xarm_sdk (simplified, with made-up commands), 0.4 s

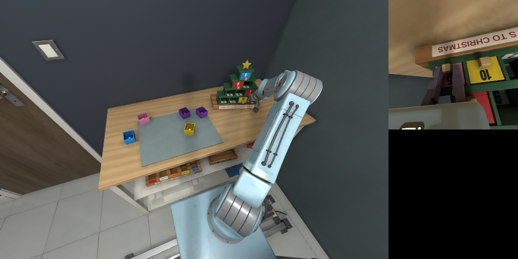R 601 -448 76, 53 -15 -84, 27 96 0, 21. Base. Camera 14 160 626, 63 -21 -75, -32 -95 0
arm.set_servo_cartesian([600.7, -447.5, 76.3, 180.0, 33.2, 164.6])
arm.set_gripper_position(245)
base.move(0.0, 0.0, 0.0)

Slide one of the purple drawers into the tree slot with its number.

arm.set_servo_cartesian([589.9, -443.6, 78.3, 179.9, 33.2, 164.6])
arm.set_gripper_position(244)
base.move(0.0, 0.1, 0.0)
